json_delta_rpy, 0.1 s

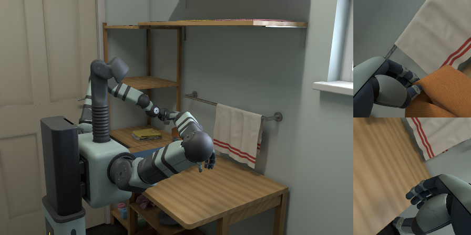R 398 -199 189, -1 -2 -100, 95 32 -1, 34, tips 13 16 104, 18 62 105, 3 63 105, -10 63 102. L 573 187 237, 49 0 -87, -87 1 -49, 0, tips 15 -41 101, 19 -51 106, 5 -47 105, -11 -42 102. Base. Camera -437 -1176 726, 56 79 -25, 82 -58 1

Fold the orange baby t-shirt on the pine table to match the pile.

{"right": {"position": {"x": 0.2, "y": -2.4, "z": 0.3}}, "left": {"position": {"x": 6.2, "y": -11.0, "z": -0.3}}}
